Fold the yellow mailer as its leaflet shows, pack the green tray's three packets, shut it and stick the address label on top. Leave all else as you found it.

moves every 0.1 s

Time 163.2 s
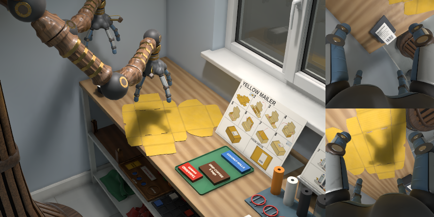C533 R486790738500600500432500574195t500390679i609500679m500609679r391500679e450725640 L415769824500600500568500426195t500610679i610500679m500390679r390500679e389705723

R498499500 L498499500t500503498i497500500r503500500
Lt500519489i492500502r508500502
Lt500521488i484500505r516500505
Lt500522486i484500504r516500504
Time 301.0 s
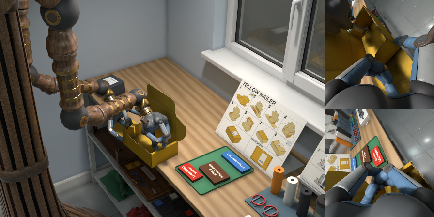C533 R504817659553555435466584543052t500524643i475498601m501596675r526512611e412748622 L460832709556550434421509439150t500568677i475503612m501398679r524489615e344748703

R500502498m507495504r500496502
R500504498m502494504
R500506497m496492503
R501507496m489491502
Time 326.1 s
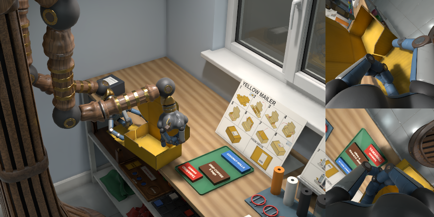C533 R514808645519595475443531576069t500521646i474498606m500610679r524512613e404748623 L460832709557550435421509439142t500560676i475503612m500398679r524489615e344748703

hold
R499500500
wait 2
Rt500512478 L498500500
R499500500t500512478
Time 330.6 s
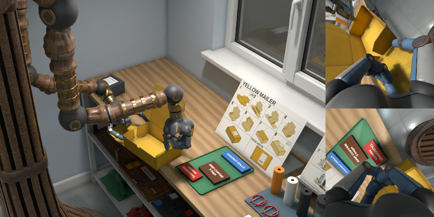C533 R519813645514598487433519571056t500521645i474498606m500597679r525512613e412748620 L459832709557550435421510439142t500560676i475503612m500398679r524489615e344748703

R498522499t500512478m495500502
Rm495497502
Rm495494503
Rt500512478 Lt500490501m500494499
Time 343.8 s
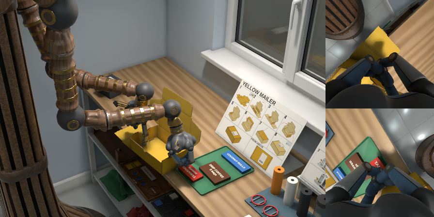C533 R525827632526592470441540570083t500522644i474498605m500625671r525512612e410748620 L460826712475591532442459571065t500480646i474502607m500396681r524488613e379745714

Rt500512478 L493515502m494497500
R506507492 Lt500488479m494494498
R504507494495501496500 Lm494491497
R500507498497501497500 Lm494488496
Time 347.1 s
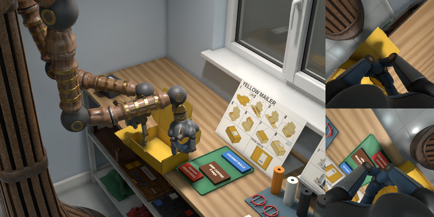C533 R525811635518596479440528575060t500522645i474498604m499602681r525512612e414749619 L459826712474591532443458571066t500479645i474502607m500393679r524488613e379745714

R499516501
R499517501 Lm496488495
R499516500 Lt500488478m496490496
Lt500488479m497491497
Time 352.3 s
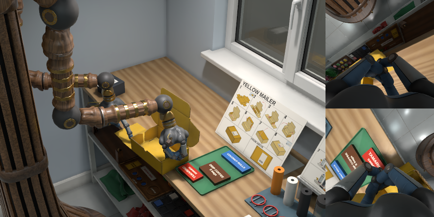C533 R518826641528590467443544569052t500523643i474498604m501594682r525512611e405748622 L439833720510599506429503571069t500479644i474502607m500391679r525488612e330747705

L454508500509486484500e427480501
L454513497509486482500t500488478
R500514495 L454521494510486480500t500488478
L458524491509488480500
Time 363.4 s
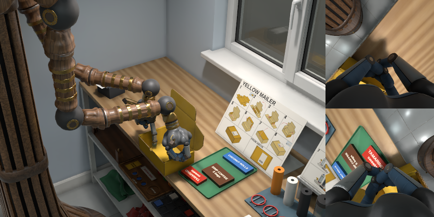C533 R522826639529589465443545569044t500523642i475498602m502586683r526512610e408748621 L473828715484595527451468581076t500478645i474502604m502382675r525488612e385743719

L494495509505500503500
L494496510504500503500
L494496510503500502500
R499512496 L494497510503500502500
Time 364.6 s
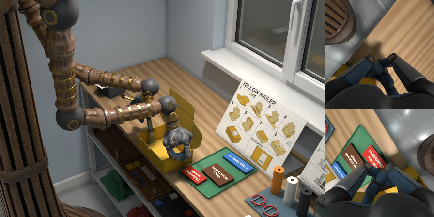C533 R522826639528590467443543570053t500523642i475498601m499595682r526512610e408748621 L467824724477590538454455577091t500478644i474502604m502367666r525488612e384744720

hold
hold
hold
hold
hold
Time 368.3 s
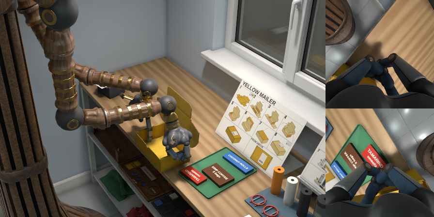C533 R522826639528591468443542570062t500523641i475498601m500604679r526511609e408748621 L466825726477589539454455576086t500478645i474502603m503372669r525488611e383744720

hold
hold
hold
hold
hold
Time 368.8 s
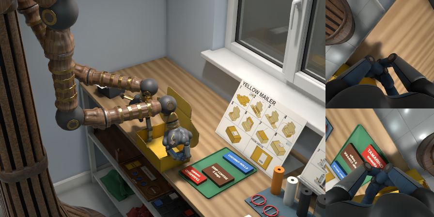C533 R522826639528591468443542570062t500523641i475498601m500605679r526511609e408748621 L466825726477589539454455576085t500478644i474502603m503373669r525488611e383744720

hold
hold
hold
hold
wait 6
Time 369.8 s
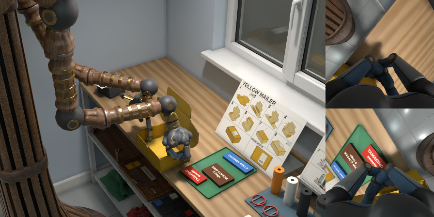C533 R522826639528591468443542570063t500523641i475498601m500605679r526511609e408748621 L466825726477589539454455576085t500478644i474502603m503373669r525488611e383744720

hold
hold
hold
hold
hold
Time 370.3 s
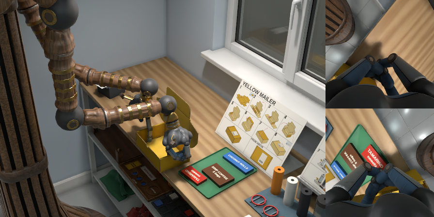C533 R522826639528591468443542570063t500523641i475498601m500605679r526511609e408748621 L466825726477589539454455576085t500478644i474502603m503373669r525488611e383744720

hold
hold
hold
hold
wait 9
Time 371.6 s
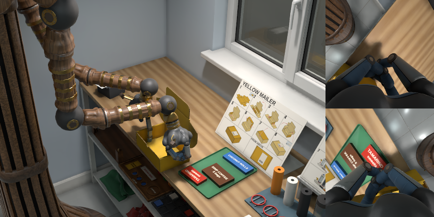C533 R522826639528591468442542570063t500523641i475498601m501606679r526511609e408748621 L466825727477589539454455576085t500477644i474502603m503373670r525488611e383744720

hold
hold
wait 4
Ri501502508 L499510499502501502500
L502511496498502500500
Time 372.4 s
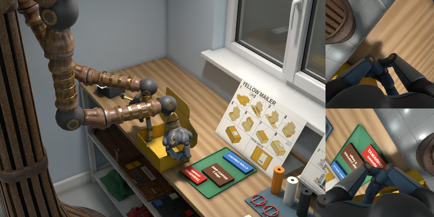C533 R522826639527591468442542570063t500523641i475498601m501606679r526511609e408748621 L467826726479591536453458578080t500477644i474502603m502378672r525488611e382744720

L503508494495501499500
L503502492495501498500
L502485493497501498500
L500468495498500499500m502503501
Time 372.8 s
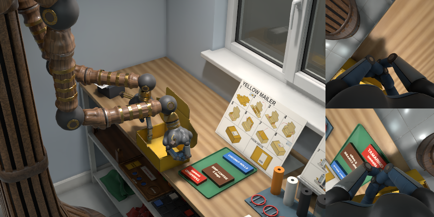C533 R522826640527591468442542570063t500523641i475498601m501606679r526511609e408748621 L468825723483594529453466582070t500477644i474502603m502387677r525488611e378745719

Ri500502508 L499456497498500499500
L498453500
L493469509
L490488516501500501500
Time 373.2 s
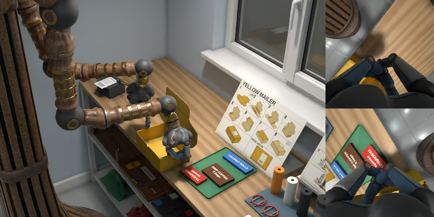C533 R522826640528591468442542570063t500523641i475498600m501606679r526511609e408748621 L466807725485595527453469582069t500477644i474502603m504389677r525488611e375746718

L493498512
L498500504501500501500
hold
hold
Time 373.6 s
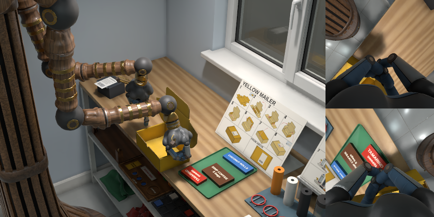C533 R522826640528591468442542570063t500523642i475498600m501606679r526511609e408748621 L465807728484595528453468582069t500477643i474502603m504389677r525488611e373746718

hold
hold
L499500499
hold
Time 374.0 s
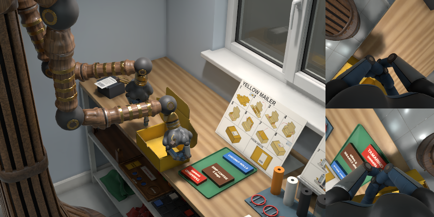C533 R522826640528591468442542570063t500523641i475498600m501606679r526511609e408748621 L465807728484595528453468582069t500477643i475502603m504389677r525488611e373746718

hold
hold
L505505498
L509509498499501499500
L507510499
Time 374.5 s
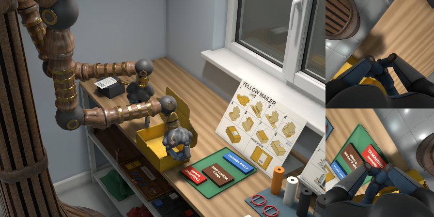C533 R522826640528591468442542570063t500523641i475498600m501606679r526511609e408748621 L466809727484595528453468582069t500477643i475502603m504389677r525488611e375746719

L503510499
L501510497
L500513497m499499500
L500515497
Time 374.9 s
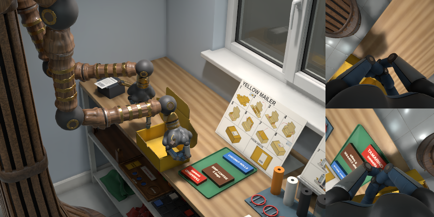C533 R522826639528591468443542570063t500523641i475498600m500606679r526511609e408748621 L468812727487596525453472584065t500477644i474502603m506393678r525488611e374746719

L500516497
L499515497
hold
hold
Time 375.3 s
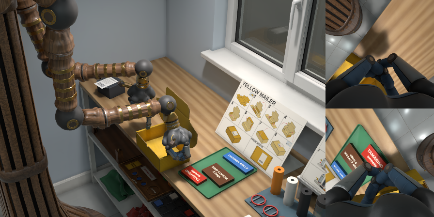C533 R522826640528591468443542570063t500523641i475498600m500605679r526511609e408748621 L468813726489597521452476585062t500477644i474502603m507396679r525488611e373746719

hold
L498514497
L498517497
L498519497
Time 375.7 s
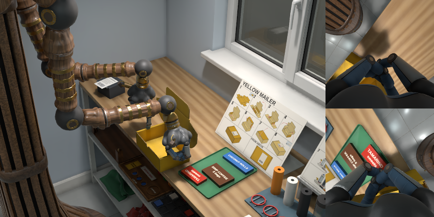C533 R522826639528591468443542570063t500523642i475498600m500605679r526511609e408748621 L469814726490597520452477585060t500477644i474502603m508397679r525488611e373746719

L497520497
L497520497
hold
hold
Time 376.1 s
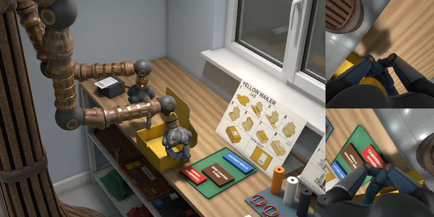C533 R521826639528590468443543570062t500523641i475498600m500605679r526511609e408748621 L469814726491598518452480585059t500477643i475502603m508399679r525488611e372746719

hold
L496511498
L495504499
L496497500
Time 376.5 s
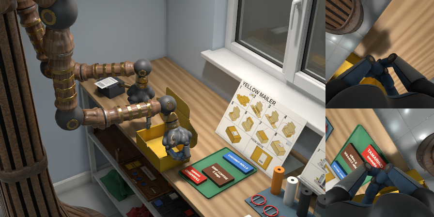C533 R522826640528591468443542570062t500523641i475498600m500605679r526511609e408748621 L468814726490598520452478585062t500477643i475502603m506395679r525488611e372747719

L497491500
L499485498
L500481495506500504500
L500487496
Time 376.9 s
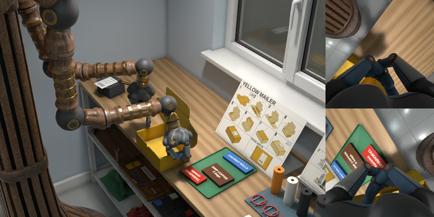C533 R522826639527591468442542570063t500523641i475498600m501606679r526511609e408748621 L467808726485595527453469583069t500477644i474502603m505389677r525488611e375746719

L500495498
hold
hold
hold
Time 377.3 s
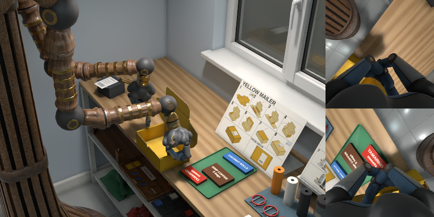C533 R522826639528591468443542570063t500523641i475498600m501606679r526511609e408748621 L467806726484595528454468583069t500477644i474502602m505389677r525488611e376746719

hold
R494509495491506494500 L501503496498500498500
R489503497492511495500 L503507492495500497500
R487497499494512496500 L503512492494500497500
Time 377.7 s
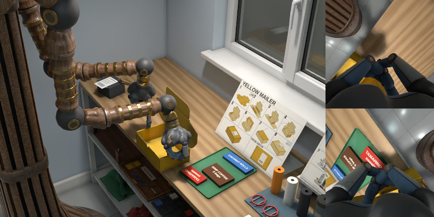C533 R519825639525590464450543575060t500523641i475498600m499603681r526511609e408748621 L469808724486596524453473584069t500477644i474502603m505389677r525488611e375746719

R487490501497511498500 L501516495495500497500
R491479501503507502500 L499518497
R497471499508503505500 L497520499498500498500
R503463497508501505500 L497520500
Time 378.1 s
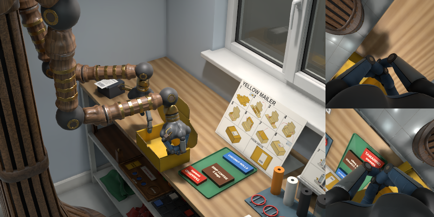C533 R517816639517593469455536582061t500523642i475498600m499604681r526511609e408748621 L469817723489597519452478585069t500477643i474502603m505389677r525488611e373747718

R507460495506500503500e512500498 L498520501499500499500
R510475489503500502500 L499517501
R512493483 L499513501499500499500
R508500488 L499507500
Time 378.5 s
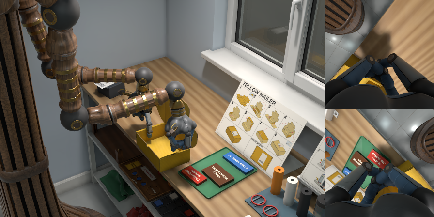C533 R521807634515595473454531583061t500523641i475498600m499604681r526511609e412748620 L469824723490598518452479585069t500477643i475502603m504389677r525488611e372747718

hold
hold
hold
hold
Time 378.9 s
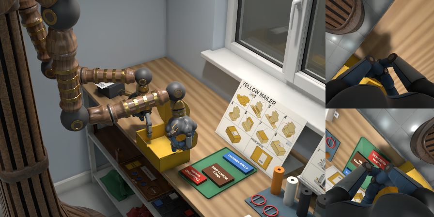C533 R521807634515595473454531583061t500523641i475498600m499604681r526511609e412748620 L468824723490598518452479585069t500477643i474502603m504389677r525488611e372747718

hold
L499500501
R498500500
hold
hold
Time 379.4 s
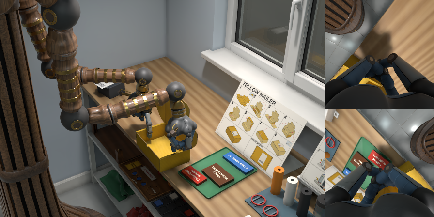C533 R521807634515595473454531583061t500523641i475498600m499604681r526511609e412748620 L469824723490598518452479585069t500477643i474502603m504389677r525488611e372747718

hold
hold
R499505500501500500500
R500510499502500500500
R499511499
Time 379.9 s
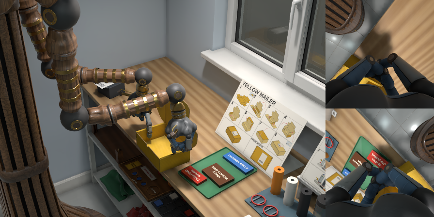C533 R521810634515595474454530583061t500523641i475498600m499604681r526511609e412748620 L469824723490598518452479585069t500477644i474502602m504389677r525488611e372747718

R498510500
R498512501
R498515502498500500500
R497517502
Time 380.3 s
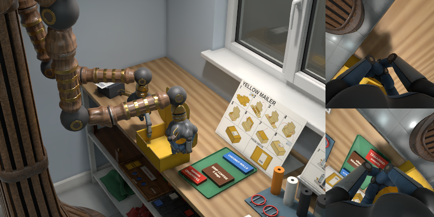C533 R521812635513597478453525585057t500523641i475498600m499600681r526511609e413748619 L468824723490598518452479585069t500477644i474502602m504389677r525488611e372746718

R497519501
hold
R497516500
hold
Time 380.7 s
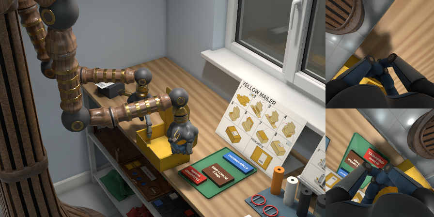C533 R521813635511598483452520585054t500523641i475498600m500597682r526511609e414748619 L468824723490598518452479585068t500477643i474502603m504389677r525488611e372746718

hold
R497509499
R498504498
R498498497
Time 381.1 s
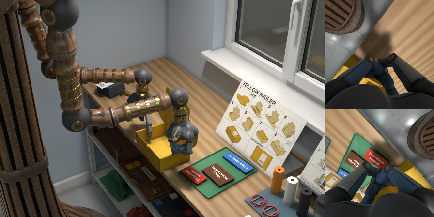C533 R521812635511598481452522585056t500523641i475498600m499599681r526511609e414749619 L468824723490598518452479585068t500477643i474502603m504389677r525488611e372747718

R498493498
R498488500 L498499500
R498485501
R498489501 Li501498508
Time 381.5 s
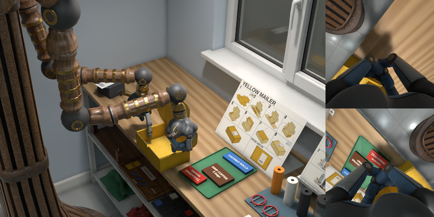C533 R521809634513596476453528584060t500523641i475498600m498603681r526511609e413749620 L469824723490598518452479585069t500477643i474502602m504389677r525488611e372747718

hold
hold
hold
R492500501501502497500
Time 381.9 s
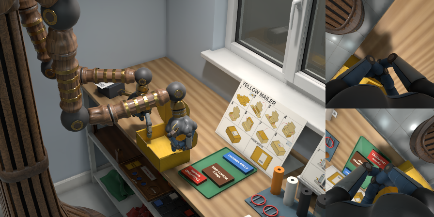C533 R521807634514596474454529584060t500523641i475498600m498603681r526511609e413748619 L468824723490598518452479585069t500477644i475502602m504389677r525488611e372747718

R485503502504506495500
R483513503512512494500e470496518 L498500501
R486523504520517494500e471495521
R489530504523522495500e478495520 Li500498508
